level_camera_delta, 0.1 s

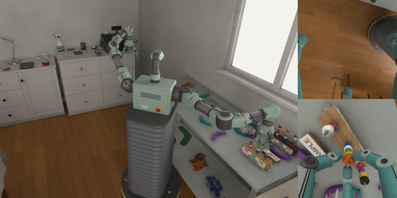R 723 904 1067, -1 100 -1, -78 0 62, 23, tips 0 -18 147, 17 10 146, -18 11 146. L -173 645 1998, 0 100 0, 94 0 -34, 142, tips 0 82 147, 71 -41 147, -71 -41 147. Base. Camera 1044, 1 49 87, 100 -2 0

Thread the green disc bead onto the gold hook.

R500500500500500500504t500497500i502501500m500501500 L500500500 B500500500
